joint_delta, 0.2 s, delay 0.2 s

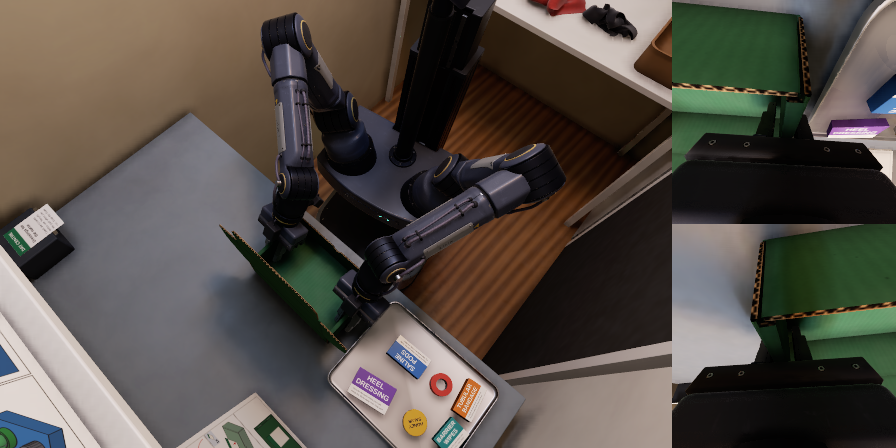R joints -28 23 3 98 -46 54 64, 511 -79 23, 48 -8 -87, 19 98 2, 22. L joints 4 20 23 95 -40 47 24, 551 156 24, 48 -8 -87, 18 98 0, 22. Torso joints 255. Base. Camera 710 237 947, -34 -23 -91, -56 83 0

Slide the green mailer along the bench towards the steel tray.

R490482506483513535488500 L497482509483520533484500 B500500500
